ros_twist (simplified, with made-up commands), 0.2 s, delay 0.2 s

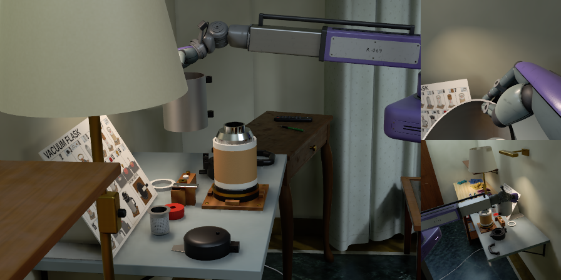R 676 538 328, -30 76 -57, 93 36 0, 0, tips 15 42 121, 21 54 121, 4 53 122, -13 50 120, -28 52 106. Base. Camera -707 1891 694, 64 -71 -28, -75 -66 -4

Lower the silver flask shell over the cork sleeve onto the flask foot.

twist: {linear: {x: -0.203, y: 0.053, z: 0.094}, angular: {x: 0.00, y: 0.00, z: 0.71}}
gripper: {position: 0.000}
thumb: {thumb_x: 0.000, thumb_y: 0.000, thumb_z: 0.000}
index: {index_x: 0.000, index_y: 0.000, index_z: 0.000}
middle: {middle_x: 0.000, middle_y: 0.000, middle_z: 0.000}
ring: {ring_x: 0.000, ring_y: 0.000, ring_z: 0.000}
little: {little_x: 0.000, little_y: 0.000, little_z: 0.000}
cmd_vel: {linear: {x: 0.000, y: 0.000}, angular: {z: 0.00}}
